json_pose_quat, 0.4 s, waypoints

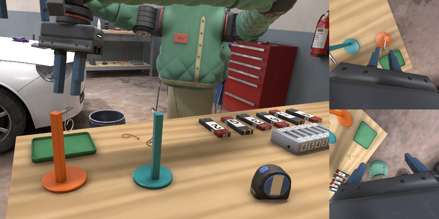R 807 -352 325, 0 0 -100, 0 -100 0, 110. L 968 -141 198, 26 -1 -97, -3 -100 0, 26. Camera 1415 145 340, -93 -18 -33, -22 97 6
{"right": {"position": [0.807, -0.352, 0.325], "rotation": [0.001, -1.000, 0.000, 0.001], "gripper": 0.110}, "left": {"position": [0.968, -0.141, 0.198], "rotation": [0.003, 0.991, -0.015, 0.130], "gripper": 0.026}}

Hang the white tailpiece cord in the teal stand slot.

{"right": {"rotation": [0.000, -1.000, 0.000, 0.001]}, "left": {"position": [0.974, -0.141, 0.171], "rotation": [0.002, 0.992, -0.015, 0.129], "gripper": 0.020}}
